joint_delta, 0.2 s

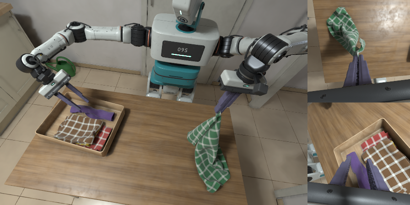R joints 107 79 -102 73 -51 95 -47, 435 -443 173, 7 61 -79, 70 -60 -40, 42. L joints 134 34 -107 87 -54 93 58, 462 154 321, 6 -11 -99, 11 -99 11, 3. Torso joints 306. Base. Camera 829 -77 800, -59 -3 -80, -14 99 6

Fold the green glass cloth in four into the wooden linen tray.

R486512506499534506441501 L524481505486523508583497 B500500500
